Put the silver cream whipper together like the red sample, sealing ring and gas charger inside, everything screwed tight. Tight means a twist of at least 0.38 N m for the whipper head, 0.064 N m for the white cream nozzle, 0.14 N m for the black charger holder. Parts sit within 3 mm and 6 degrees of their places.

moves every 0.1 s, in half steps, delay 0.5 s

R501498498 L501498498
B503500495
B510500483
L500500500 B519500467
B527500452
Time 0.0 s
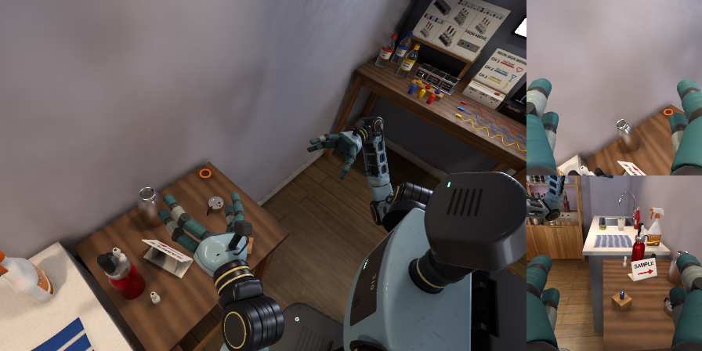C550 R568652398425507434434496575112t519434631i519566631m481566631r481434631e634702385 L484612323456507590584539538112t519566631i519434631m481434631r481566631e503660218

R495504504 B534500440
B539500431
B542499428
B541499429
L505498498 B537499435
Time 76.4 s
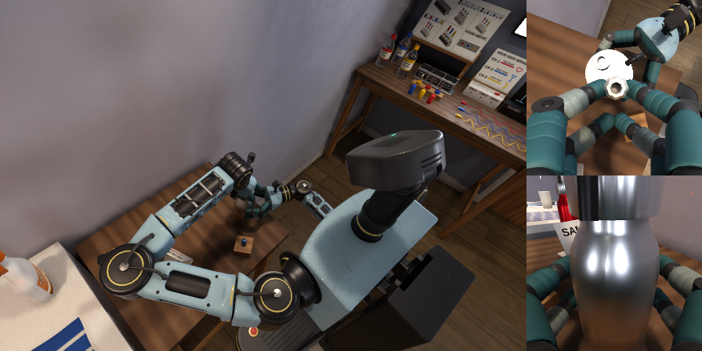C550 R508713392405508471471500596066t519459631i519542631m481542631r481458631e612710351 L506681383514591538592502461011t519515631i519488631m481493629r481507629e452639301

hold
hold
hold
L502498501497502501500
L502496501491500504500
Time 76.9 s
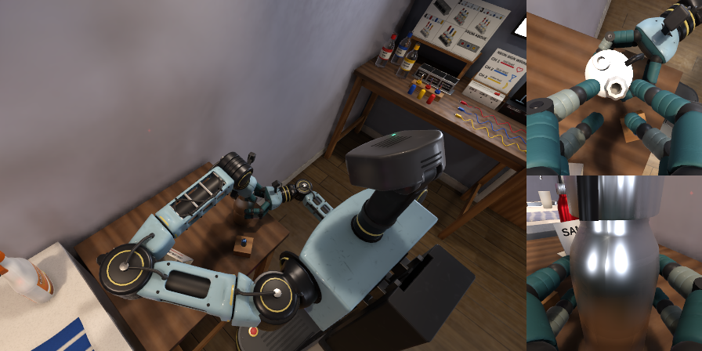C550 R508713392405508471471499596066t519459631i519542631m481542631r481458631e612710351 L506681383514591538592502461027t519522631i519479631m481481630r481519630e452639301

L504494502483500507500
L504494500477498509500
L504494500475496509500
L504492500472494510500
L504492500472492510500
L506492501472488510500
L508492502471478508500
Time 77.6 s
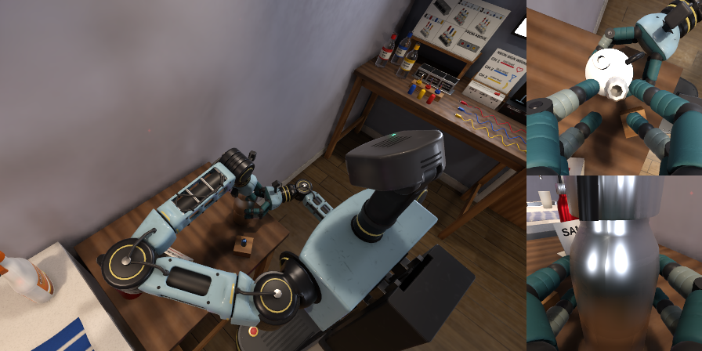C550 R508713392405508471471499596066t519459631i519542631m481542631r481458631e612710351 L506680383513593535592502460026t519521631i519479631m481480631r481521631e453638304

L510494503472464506500
L511494501475450505500e524476544
L512496499480442503500e521478533
L512496499487446502500
L510498498495456502500
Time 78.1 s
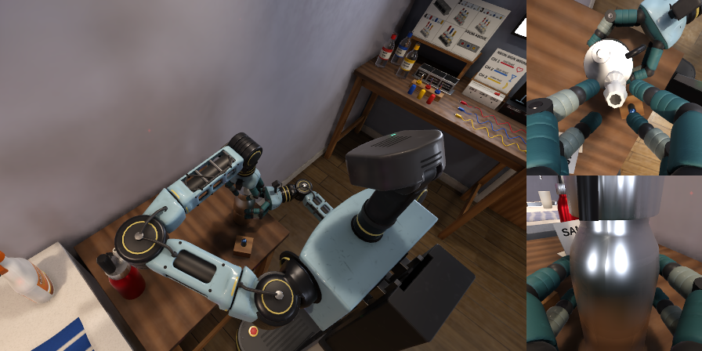C550 R508713392405508471471499596066t519459631i519542631m481542631r481458631e612710351 L506679383505599515594501465026t519521631i519479631m481480631r481521631e456634314

L507498499500472500500
L503498499500486500500
hold
hold
hold
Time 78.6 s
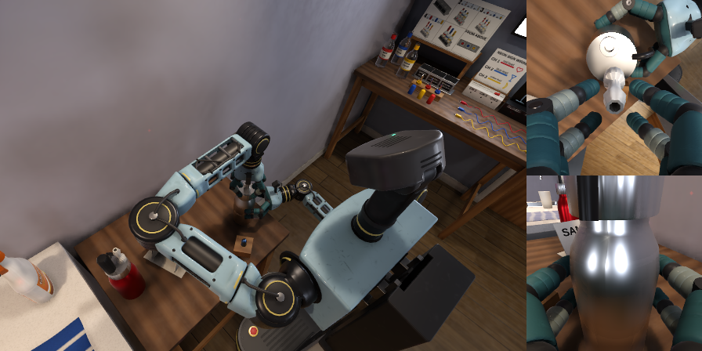C550 R508713392405508471471499596066t519459631i519542631m481542631r481458631e612711351 L508678383500600501600500496026t519521631i519479631m481480631r481521631e461630322

Lt500496500i500505500m500505500r500496500
hold
Lr500496500
Lt500496500i500505500m500505500r500496500
Li500505500m500505500r500496500
Lt500496500i500505500r500496500
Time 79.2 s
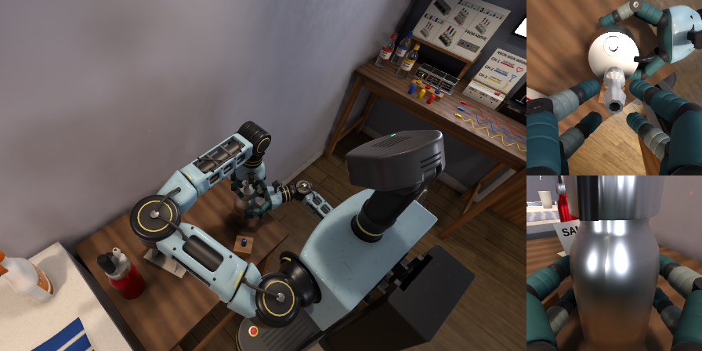C550 R508713392405508471471499596066t519459631i519542631m481542631r481458631e612711351 L508678383500600500600500508026t519521631i519479631m481480631r481521631e461630323

Lt500496500i500505500m500504500r500496500
Li500499500r500496500
Lt500498499i500506497m500505498r500496498
Lt500492496i500516493m500513494r500488494
Lt500486493i500525487m500521488r500480489
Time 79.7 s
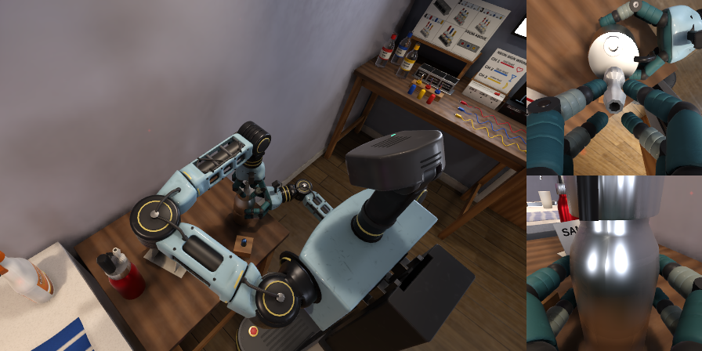C550 R508713392405508471471499596066t519459631i519542631m481542631r481458631e612711351 L508678383500600500600500508013t519515631i519486631m481487631r481515631e461630323

Lt500485493i500525487m500519489r500481490
L501500498500514500500i500525487m500518490
L496500498500538500500r500483491
L491500500500570500500
L486500502501600498500
L484500505501620498500e496514498
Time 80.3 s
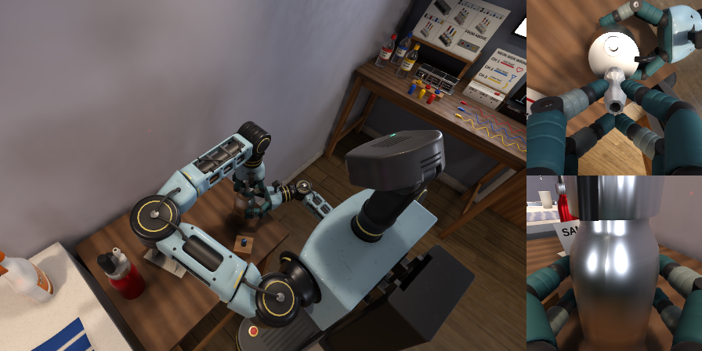C550 R508713392405508471471499596066t519459631i519542631m481542631r481458631e612711351 L508678383500600500600500508008t519512630i519488631m481495628r481507628e461630323

L484500510503630499500e498508499
L486500513502634501500
L488500514502636501500
L491500518500636500500
L494500520500636500500
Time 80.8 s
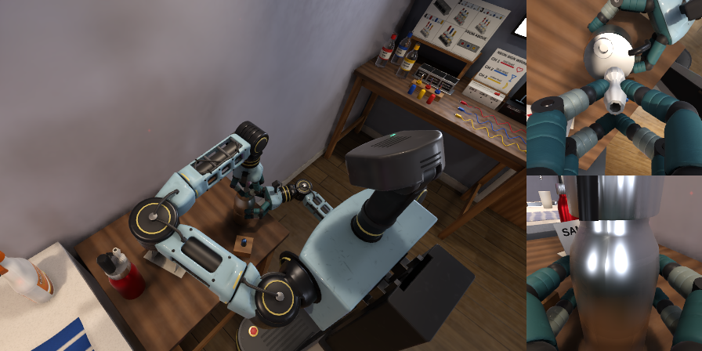C550 R508713392405508471471499596066t519459631i519542631m481542631r481458631e612711351 L507678383500600500595499468007t519512630i519489631m481496628r481506628e461631323

L499500520500636500500e508506515
L501500519502636501500
L506500519502636501500
L509500518502634501500
L512500515500634500500
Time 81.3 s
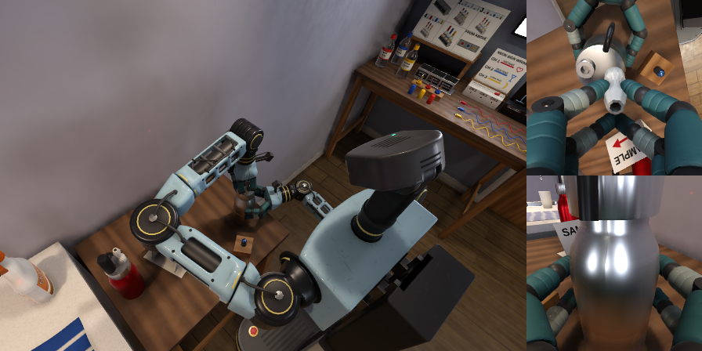C550 R508713392405508471471499596066t519459631i519542631m481542631r481458631e612711351 L504679386500600500530500404007t519512630i519489630m481496628r481506628e460634323

L516500513500636500500e512504520
L518500509500636500500e511500517
L521500507503636499500
L521500504501636498500
L521500499501636498500
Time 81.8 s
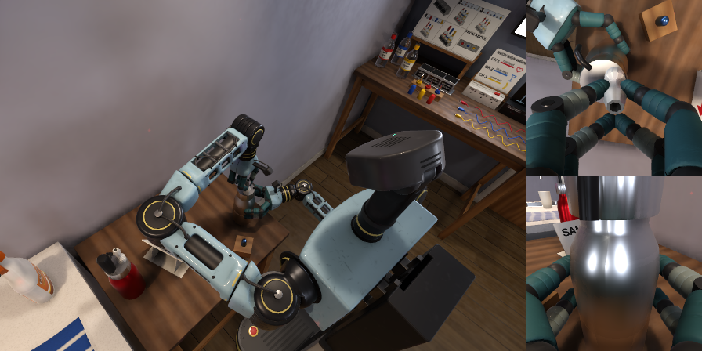C550 R508713392405508471471500596066t519459631i519542631m481542631r481458631e612711351 L504679390500600500439500421007t519512630i519489631m481496628r481506628e462636327

L521500495500636500500
L520500492502636501500e503502504
L517500489502634501500
L515500485502634501500
L513500484500626500500
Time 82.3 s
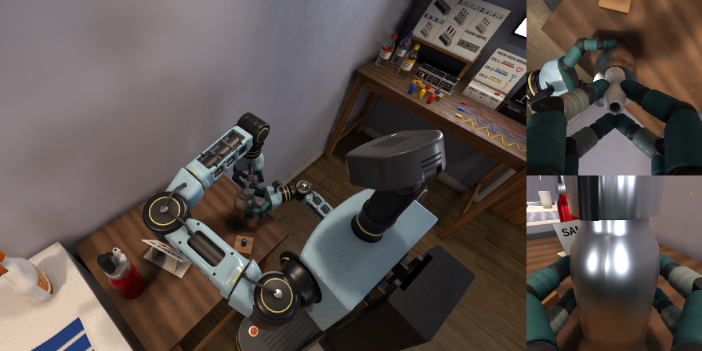C550 R508713392405508471471500596066t519459631i519542631m481542631r481458631e612711351 L508679392500600500400500505007t519512630i519489631m481496628r481506628e464637330

L508500484500610500500
L506500488500582500500
hold
hold
L501500498500506500500
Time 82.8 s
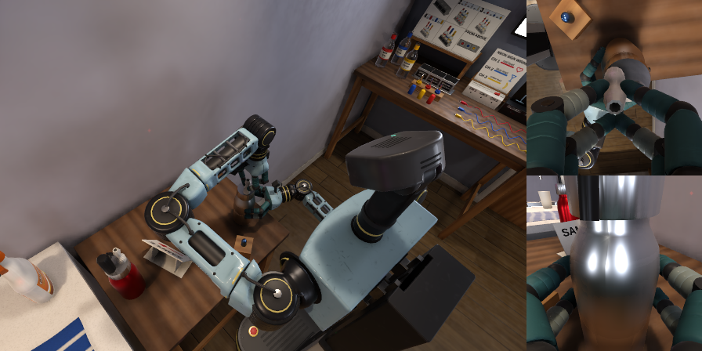C550 R508713392405508471471500596066t519459631i519542631m481542631r481458631e612711351 L512679390500600500438500579007t519512630i519489631m481496628r481506628e465638331

hold
hold
Lt500489495i500519491m500513493r500487493
Lt500496499i500507498m500505498r500495498
Lt500501500i500499500m500499500r500501500
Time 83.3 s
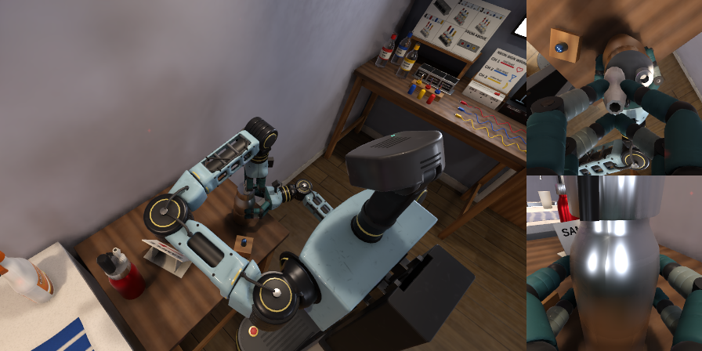C550 R508713392405508471471500596066t519459631i519542631m481542631r481458631e612711351 L513679388499600500488500599007t519512630i519489631m481496628r481506628e465640331

Lt500503500i500497500m500497500r500503500
Lt500505500i500496500m500495500r500505500
Lt500508500i500493499m500489501r500509501
Lt500505501i500493500m500488502r500509502
Li500496500r500508502
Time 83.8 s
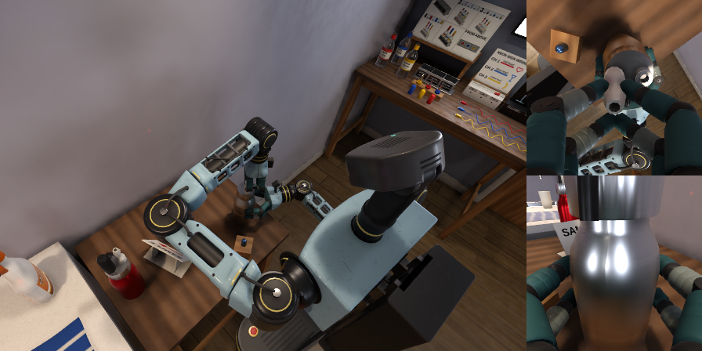C550 R508713392405508471471500596066t519459631i519542631m481542631r481458631e612711351 L513679388499600500488500599009t519512630i519488631m481495629r481507628e465640331

Lm500494501
Lr500503501
L502498501500496500500
L501498503500476500500
L499500506500448500500r500501500e500494500
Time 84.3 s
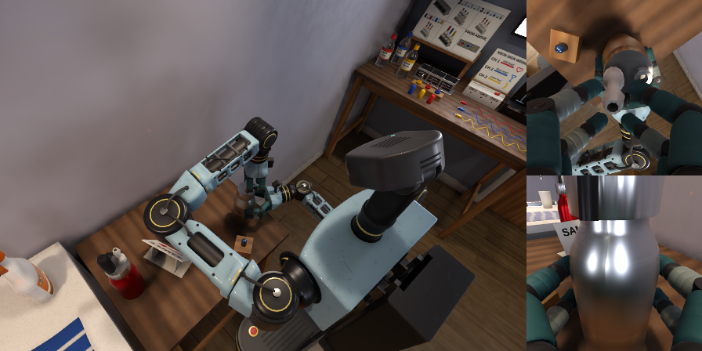C550 R508713392405508471471499596066t519459631i519542631m481542631r481458631e612711351 L513679388499600500488500599023t519520630i519481631m481486630r481515629e465640331

L496500512500414500500
L493500514500388500500
L490500515500374500500e502490501
L486500513500368500500
L484500510500366500500
L480498508500364500500
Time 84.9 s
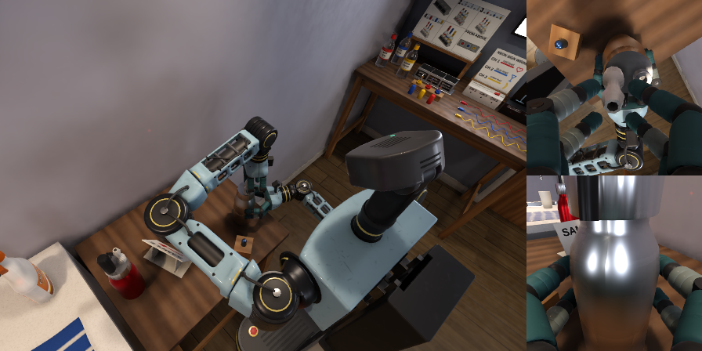C550 R508713392405508471471499596066t519459631i519542631m481542631r481458631e612711351 L512679389500600500477500597025t519520631i519479631m481480631r481520631e465639331

L480498503500364500500
L480498499500364500500e494490490
L480500494500364500500
L482500491500364500500
L482500486500364500500
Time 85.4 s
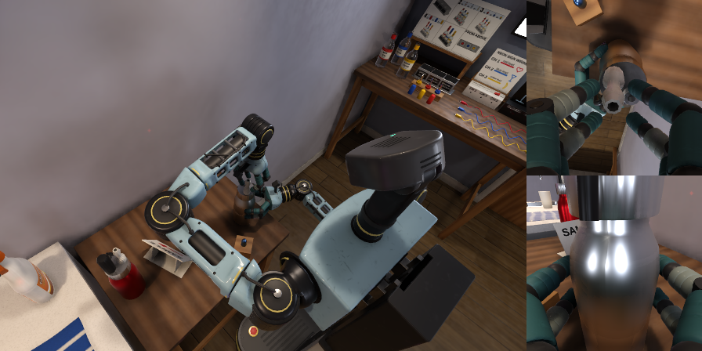C550 R508713392405508471471499596066t519459631i519542631m481542631r481458631e612711351 L510679392500600500412500547025t519520631i519479631m481480631r481520631e465638331

L486498484500364500500e490492484
L490498481498364499500e490490481
L492498480498364499500e492488485
L498500478498364499500e492492485
L500500478499366502500e492492485
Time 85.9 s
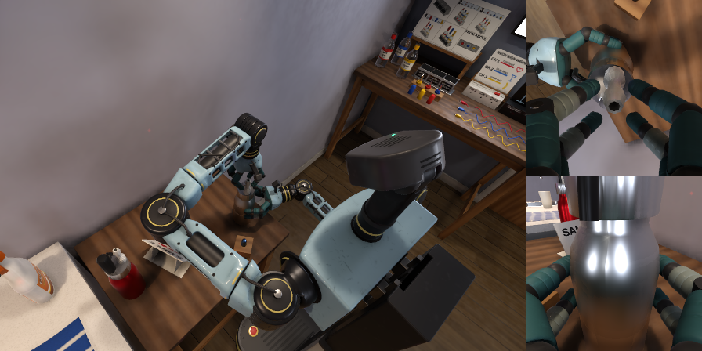C550 R508713392405508471471499596066t519459631i519542631m481542631r481458631e612711351 L506679392500600500407500463025t519520631i519479631m481480631r481520631e463636329

L505500478499366502500e495492488
L508498480500364500500e495492488
L512500481500364500500e497486489
L515500483498364499500
L518500487498364499500
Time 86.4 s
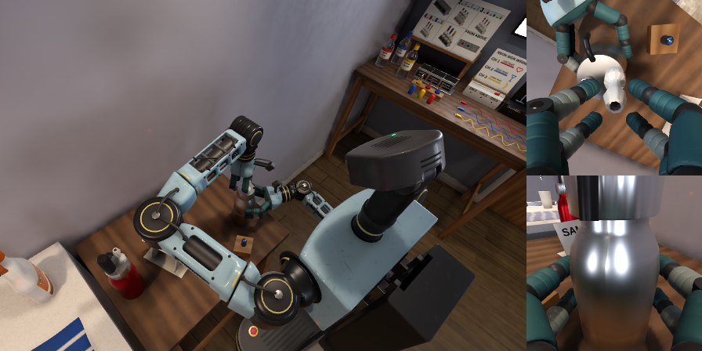C550 R508713392405508471471499596066t519459631i519542631m481542631r481458631e612711351 L504679388500600500478500403025t519520631i519479631m481480631r481520631e461635325

L521498490500368500500
L520498492500382500500
L516498495500402500500
L511500497500436500500
hold
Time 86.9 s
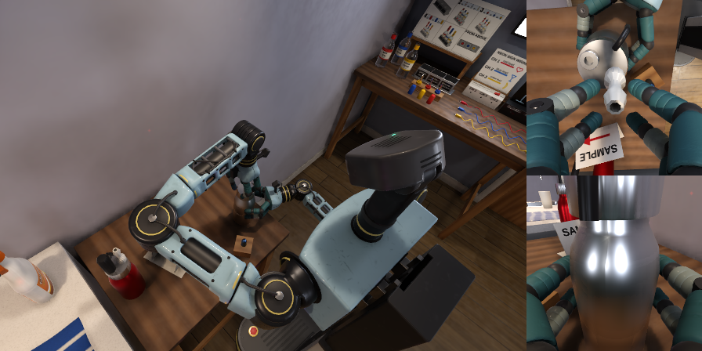C550 R508713392405508471471499596066t519459631i519542631m481542631r481458631e612711351 L505679384500600500574500432025t519520631i519479631m481480631r481520631e460632323

hold
hold
hold
hold
hold
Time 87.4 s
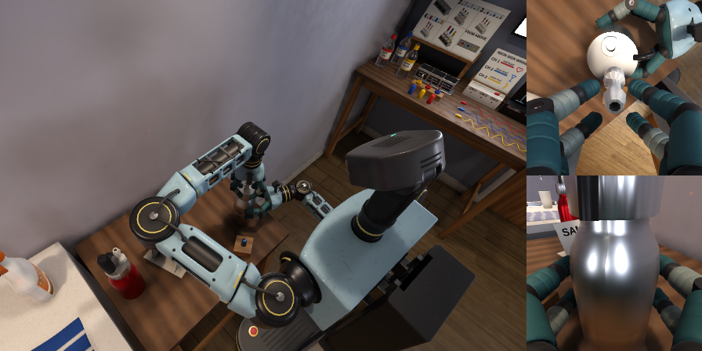C550 R508713392405508471471499596066t519459631i519542631m481542631r481458631e612711351 L508679383500600500600500504025t519520631i519479631m481480631r481520631e461631323

hold
hold
L501500498
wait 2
Lt500495500i500505500m500504500r500496500
hold
Lt500495500i500505500m500504500r500496500
Lt500495500i500505500m500504500r500496500
Lt500495500i500505500m500504500r500496500
Lt500497500i500505500m500504500r500496500
Lt500501500i500502500m500504500r500496500
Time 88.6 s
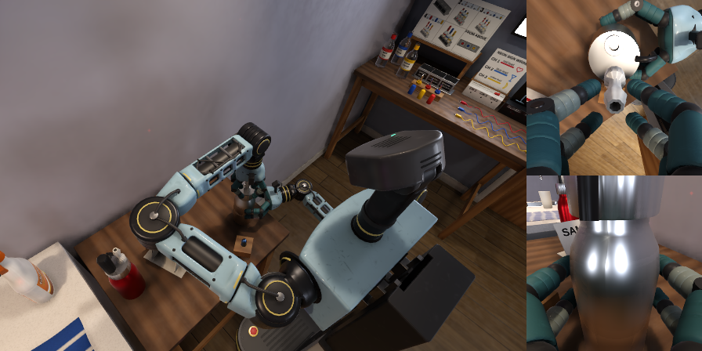C550 R508713392405508471471499596066t519459631i519542631m481542631r481458631e612711351 L508679383500600500600500509020t519518631i519481631m481481631r481519631e461631323

Lt500498499i500502499m500501500r500499500
Lt500491496i500511495m500509496r500491496
Lt500485493i500520490m500517491r500483491
Lt500482492i500525487m500522488r500478488
Lm500517491
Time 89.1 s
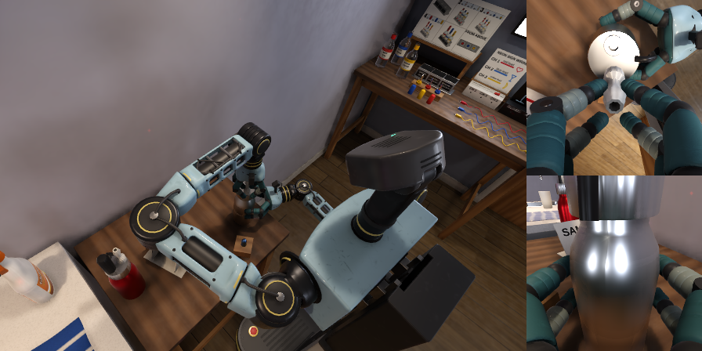C550 R508713392405508471471499596066t519459631i519542631m481542631r481458631e612711351 L508679383500600500600500509010t519513632i519487632m481487631r481513631e461631323

L498498499500514500500r500484491
L494498499500538500500m500515491
L489498499500570500500e495504493
L486498502500598500500e496508495
L484500505500620500500e496508495
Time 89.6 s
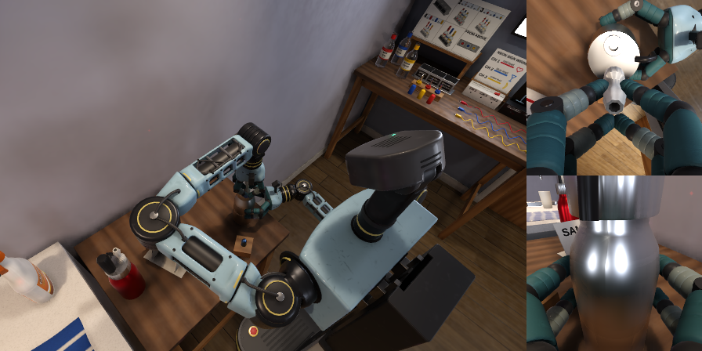C550 R508713392405508471471499596066t519459631i519542631m481542631r481458631e612711351 L508679383500600500600500509007t519512630i519488631m481495628r481506628e461631323

L482500509501630498500e496514498
L485500512501634498500e499512502
L487498516501636498500e503512508
L491498518502636501500e505508512
L494498520502636501500
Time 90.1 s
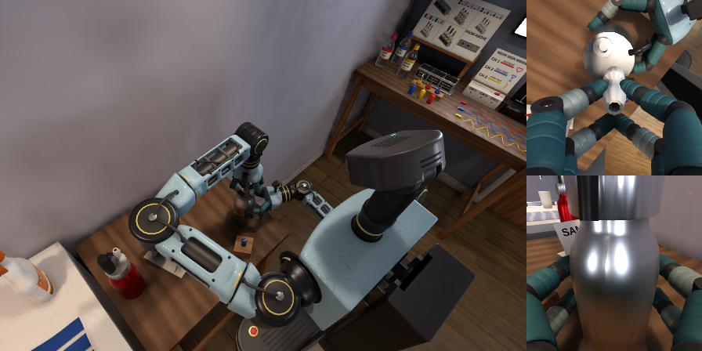C550 R508713392405508471471499596066t519459631i519542631m481542631r481458631e612711351 L507679383500600500595500469007t519511630i519488631m481495628r481506628e460632323

L498500521501636498500
L502500522501636498500
L505498521501636498500
L510498519502636501500e512502520
L514498516502636501500e512502520
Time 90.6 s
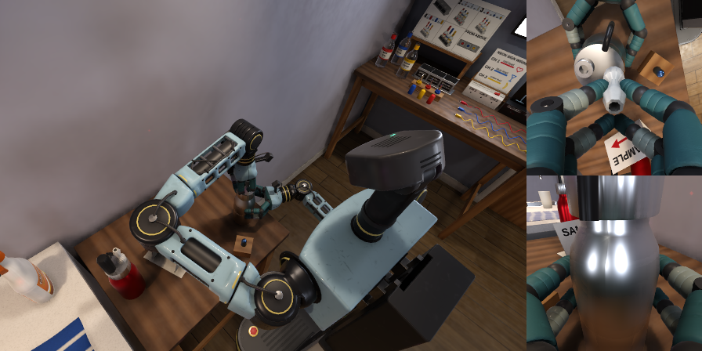C550 R508713392405508471471499596066t519459631i519542631m481542631r481458631e612711351 L504679386500600500530500405007t519511630i519488631m481495628r481506628e460634323

L518498514502636501500e512502520
L520500510501636498500e511502517
L521500507501636498500
L521500502500636500500
L523498499500636500500
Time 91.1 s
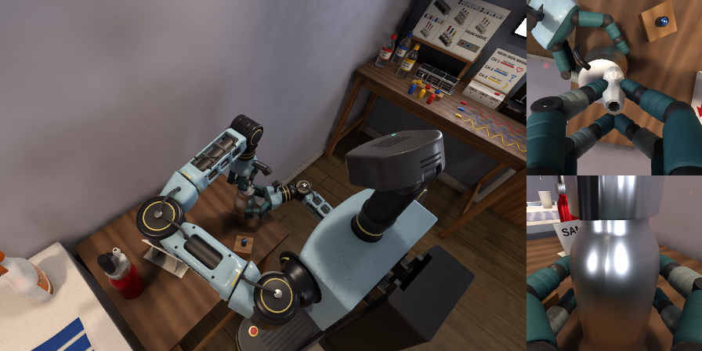C550 R508713392405508471471499596066t519459631i519542631m481542631r481458631e612711351 L504679390500600499439500421007t519511630i519488631m481495628r481506628e462636327

L523498494500636500500i500525486
L521500490500636500500e503508506
L519500485501636498500e498506499
L515500483501636498500e497500496
L512500481501626498500
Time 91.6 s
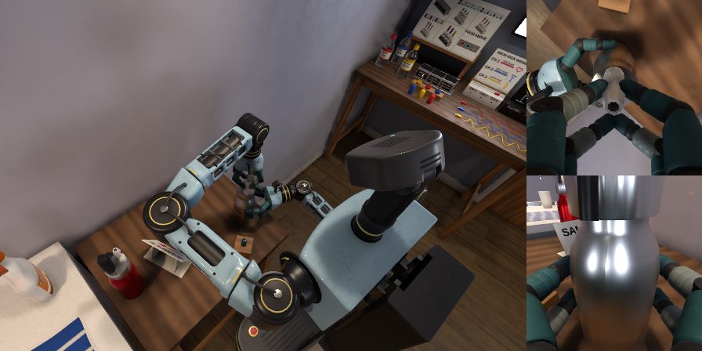C550 R508713392405508471471499596066t519459631i519542631m481542631r481458631e612711351 L508679392500600499400500504007t519511630i519488631m481495628r481506628e464637330

L509500482500608500500
L505498487500580500500
L502500492500546500500
hold
hold
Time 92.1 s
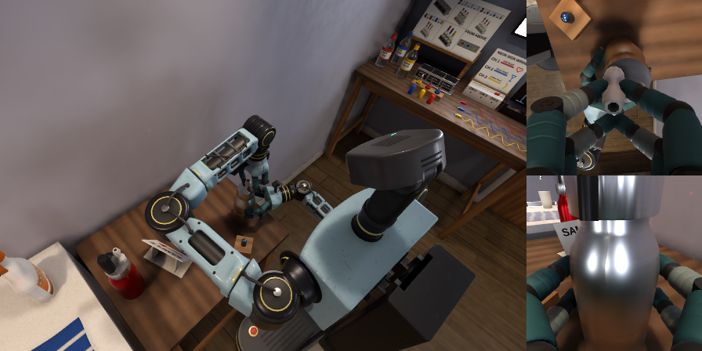C550 R508713392405508471471499596066t519459631i519542631m481542631r481458631e612710351 L512679390500600500446500584007t519511630i519488631m481495628r481506628e465638332

L501498498
hold
Lt500488495i500519491m500512494r500488494
Lt500496498i500507497m500504498r500496498
Lt500501500i500499500m500499500r500501500
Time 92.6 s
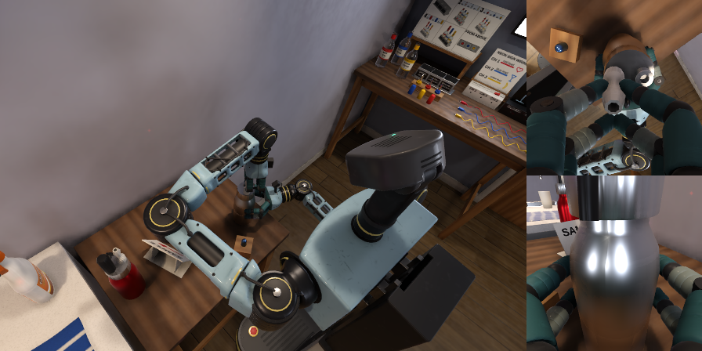C550 R508713392405508471471499596066t519459631i519542631m481542631r481458631e612711351 L513679388500600500488500599007t519511630i519488631m481495628r481506628e464639331

Lt500503500i500497500m500497500r500503500
Lt500505500i500495500m500495500r500505500
Lt500508500i500492500m500490502r500509502
Li500494500m500490502r500510502
Lt500504500i500497500m500491502r500508502
Lr500506501
Lm500496501
L502500501500496500500r500502501
L501500503500476500500
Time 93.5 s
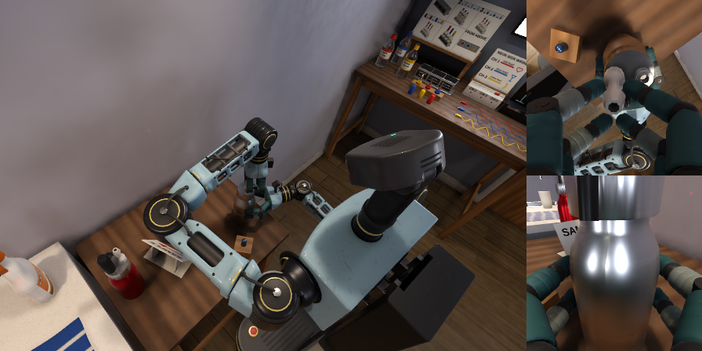C550 R508713392405508471471499596066t519459631i519542631m481542631r481458631e612710351 L513679388500600500488500599018t519517631i519483631m481490628r481511628e464639331

L499500506500448500500
L496500512500414500500
L493500514499388502500
L487500516499374502500e504488505
L485498515499368502500
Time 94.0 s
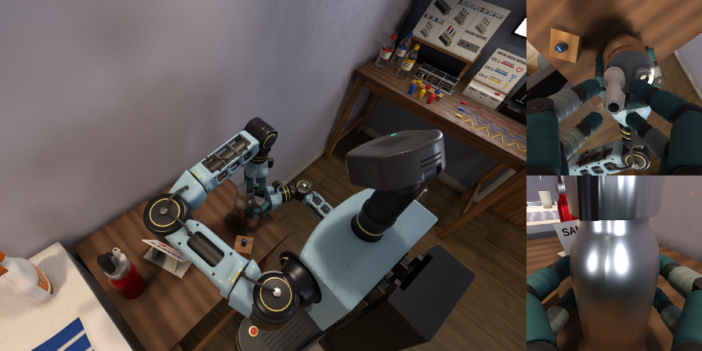C550 R508713392405508471471499596066t519459631i519542631m481542631r481458631e612711351 L513679388500600500487500599025t519521631i519480631m481480631r481520631e464639331

L483498511500366500500
L481498506500364500500
L479500501500364500500
L479500498499364502500e491492486
L480498494499364502500
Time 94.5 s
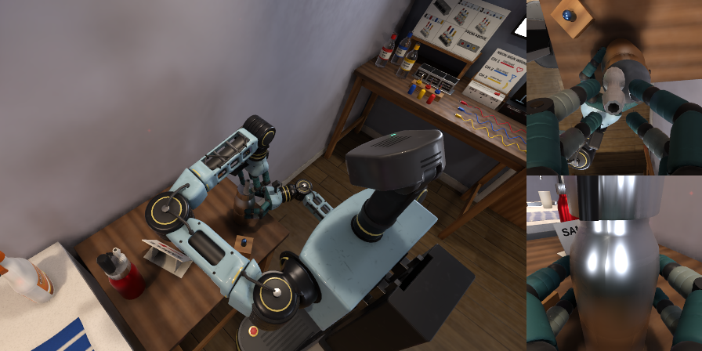C550 R508713392405508471471499596066t519459631i519542631m481542631r481458631e612711351 L511679391500600499428500570025t519521631i519480631m481480631r481520631e465639332

L482498491499364502500
L484498487499364502500
L485498485499364502500
L490498481500364500500e490490481
L492500480500364500500e489486478
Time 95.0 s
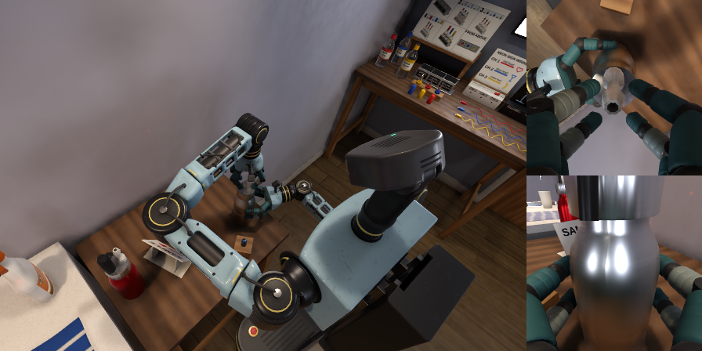C550 R508713392405508471471499596066t519459631i519542631m481542631r481458631e612711351 L507679392500600499402500481025t519521631i519480631m481480631r481520631e464638330

L496500478500364500500e489488478
L500500478499364502500
L505498478499364502500
L509498478499364502500
L513498480500364500500
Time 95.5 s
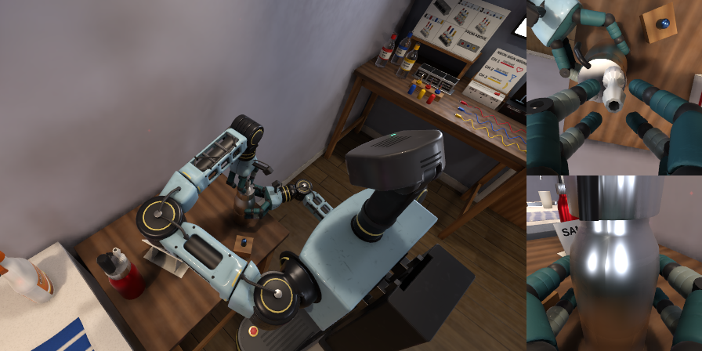C550 R508713392405508471471499596066t519459631i519542631m481542631r481458631e612711351 L504679389500600500460500408025t519521631i519480631m481480631r481520631e462636327

L515498483500364500500e499484493
L518500487500364500500
L521500490497368501500
L519498494498382499500
L518498496500404500500
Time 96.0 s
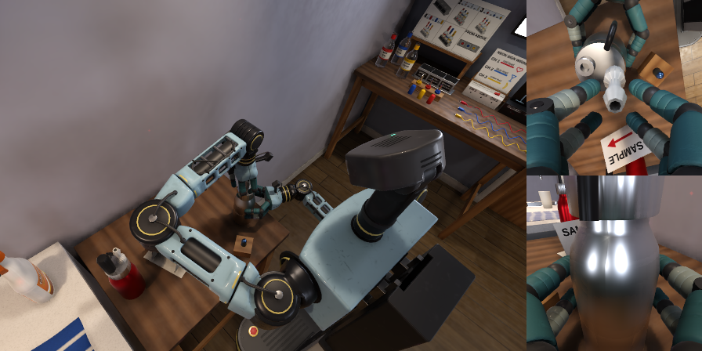C550 R508713392405508471471499596066t519459631i519542631m481542631r481458631e612710351 L504679385500600500552500415025t519521631i519480631m481480631r481520631e460634323

L513500498500436500500
L507500499
L503500499
hold
hold
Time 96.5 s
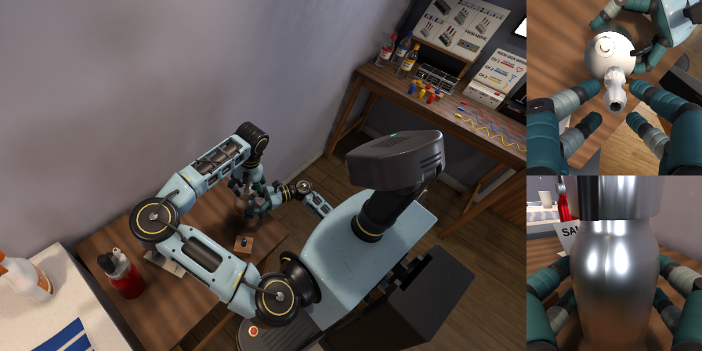C550 R508713392405508471471499596066t519459631i519542631m481542631r481458631e612711351 L507679383500600500599500489025t519521631i519480631m481480631r481520631e461632323

hold
Lt500496500i500505500m500504500r500495500
hold
Lt500496500i500505500r500495500
Lt500496500i500505500m500504500r500495500
Lt500496500i500505500m500504500r500495500
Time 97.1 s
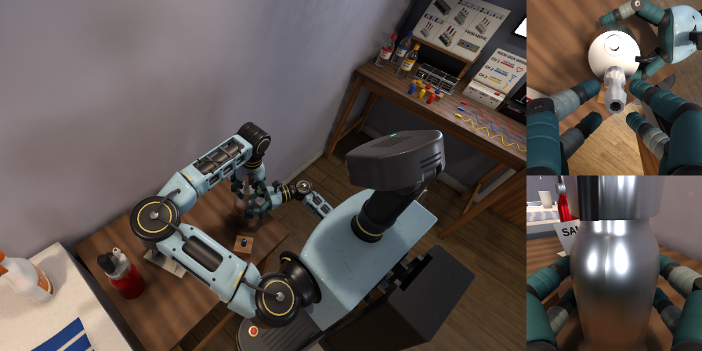C550 R508713392405508471471499596066t519459631i519542631m481542631r481458631e612711351 L508679383500600500600500510025t519521631i519480631m481480631r481520631e461631323

Lt500496500i500505500m500504500r500495500
Lt500496500i500504500m500504500
Lt500501500i500500499m500504500
Lt500495498i500510496m500507497r500492496
Lt500489495i500519491m500515493r500483492
Lt500483492i500526486m500521488r500477487
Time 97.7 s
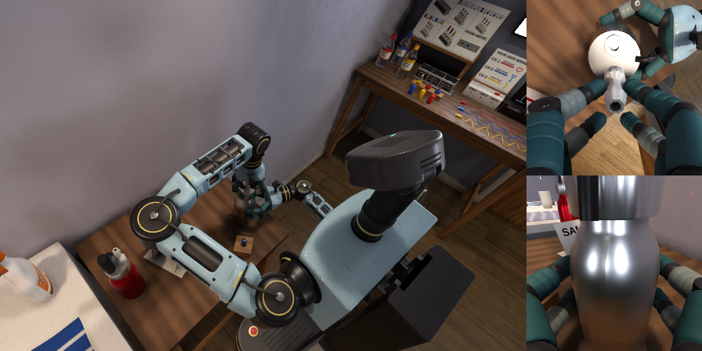C550 R508713392405508471471499596066t519459631i519542631m481542631r481458631e612711351 L508679383500600500600500510014t519516631i519486631m481484631r481514631e461631323

Lr500481489
L500498500500514500500
L496498500500538500500
L491498500500570500500e497502496
L486500502500600500500e496508495
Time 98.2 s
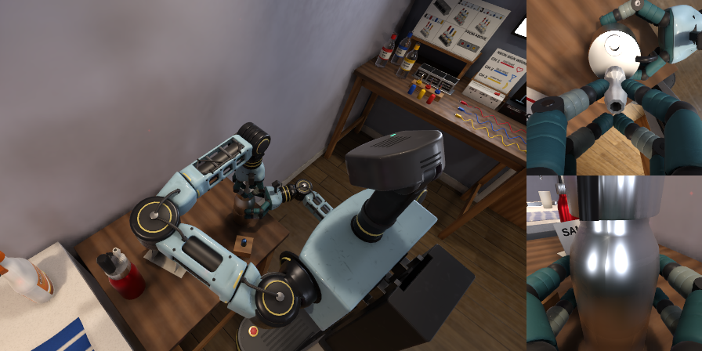C550 R508713392405508471471499596066t519459631i519542631m481542631r481458631e612711351 L508679383500600500600500510008t519513630i519489631m481493629r481505629e461631323

L484500505502620501500e498508499
L484500510500630500500e496512498
L485498512501634498500e499512502
L487498516501636498500e503512508
L491500518500636500500e505508512
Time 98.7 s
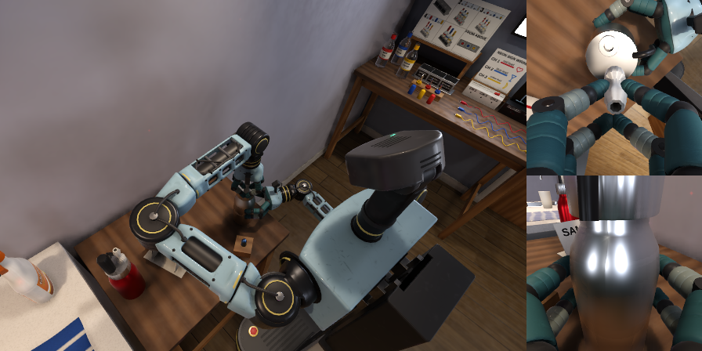C550 R508713392405508471471499596066t519459631i519542631m481542631r481458631e612711351 L507679383500600499599500486007t519512630i519489631m481493628r481504628e461632323

L494500520502636501500
L499498520500636500500
L502498522500636500500
L508498520500638500500
L510500519501636498500e510508519
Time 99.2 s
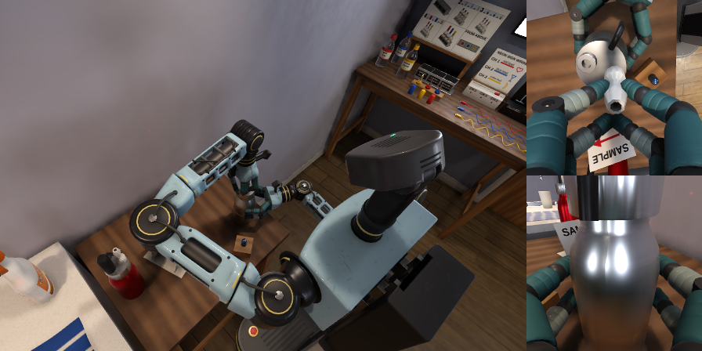C550 R508713392405508471471499596066t519459631i519542631m481542631r481458631e612711351 L504679385500600499557499418007t519512630i519489631m481493628r481504628e460634323

L515500515501636498500e510504516
L516500513501636498500e509502514
L518498509502636501500e509504514
L521498507502636501500e509506514
L521500502500636500500e509506514
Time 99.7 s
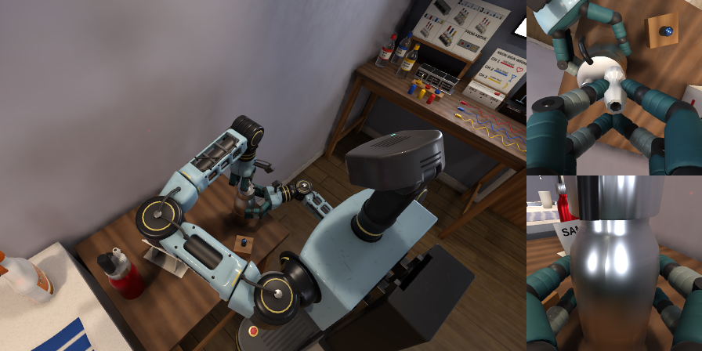C550 R508713392405508471471499596066t519459631i519542631m481542631r481458631e612711351 L504679389499600500465499406007t519512630i519489631m481493628r481504628e462636327

L522500498500636500500e506508510
L522500493500636500500e505504507
L521500490500636500500
L518500487500636500500
L515500483500636500500
